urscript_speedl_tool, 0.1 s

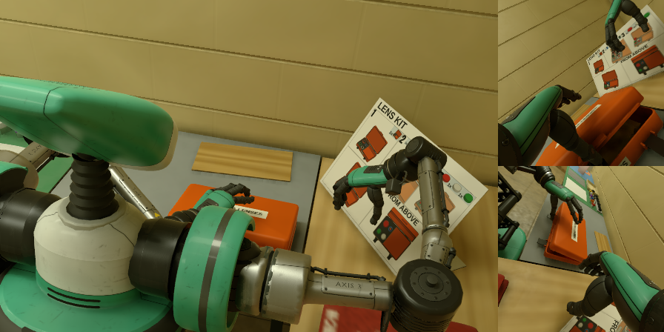R 280 758 846, 0 100 -1, -82 1 58, 70, tips 14 4 124, 21 89 125, 4 89 125, -13 90 121, -28 91 109. L 14 823 881, 40 77 49, -48 64 -60, 96, tips 17 22 118, 21 -102 125, 4 -107 125, -13 -107 121, -27 -100 104. Base. Camera 950, 3 60 80, 100 -5 0

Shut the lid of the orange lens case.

speedl(in_tool([0.000, 0.000, 0.000, 0.00, 0.00, 0.00]), a=5) # right
rq_move(69) # right
set_thumb([0.000, 0.000, 0.000]) # right
set_index([0.000, 0.000, 0.000]) # right
set_middle([0.000, 0.000, 0.000]) # right
set_ring([0.000, 0.000, 0.000]) # right
set_little([0.000, 0.000, 0.000]) # right
speedl(in_tool([0.003, 0.029, 0.031, 0.00, 0.00, 0.00]), a=5) # left
rq_move(0) # left
set_thumb([-0.005, -0.017, 0.008]) # left
set_index([0.000, 0.000, 0.000]) # left
set_middle([0.000, 0.000, 0.000]) # left
set_ring([0.000, 0.000, 0.000]) # left
set_little([0.000, 0.000, 0.000]) # left
set_base([0.000, 0.000, 0.00])
